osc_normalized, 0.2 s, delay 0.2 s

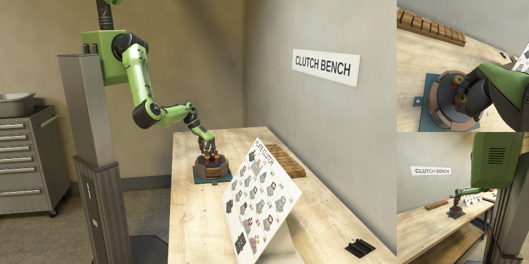R 273 -386 111, -1 9 -100, 29 -95 -9, 17, tips 15 31 124, 24 63 125, 6 62 125, -10 42 58. Base. Camera -659 -1279 646, 67 67 -32, 70 -71 -5

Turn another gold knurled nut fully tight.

[-0.008, 0.023, 0.003, 0.009, 0.005, 0.000, 0.95, 0.000, 0.000, 0.000, 0.000, 0.000, 0.000, 0.000, 0.000, 0.000, 0.000, 0.000, 0.000, 0.000, 0.000, 0.000]
